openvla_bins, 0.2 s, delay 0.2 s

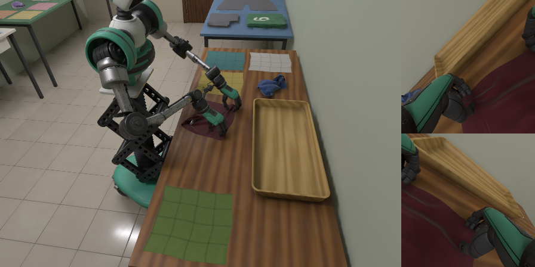R 83 -15 1351, 6 75 66, 93 21 -31, 38, tips 15 21 124, 21 73 125, 4 74 125, -13 72 122, -27 74 109. L 165 -137 1488, 5 75 66, -93 -20 30, 22, tips 16 -32 122, 21 -67 124, 4 -72 124, -13 -70 122, -28 -72 109. Base. Camera 1680, -3 -75 -66

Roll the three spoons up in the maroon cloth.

128 128 129 128 128 128 20 129 143 123 128 119 126 128 123 126 128 128 128 128 128 128 127 128 128 128 128 128 7 127 134 131 128 127 129 128 128 128 128 131 128 128 131 128 128 128 128
